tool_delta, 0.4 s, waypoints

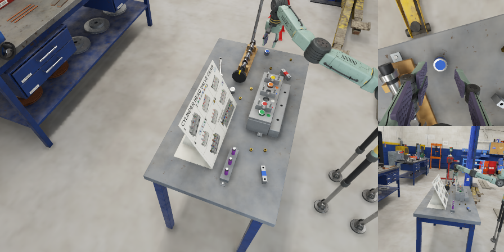R 467 1023 1397, 0 100 0, 80 0 -60, 46. Base. Camera 1107, -2 80 60, 100 3 0

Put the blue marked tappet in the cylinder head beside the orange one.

R499499542500500500500
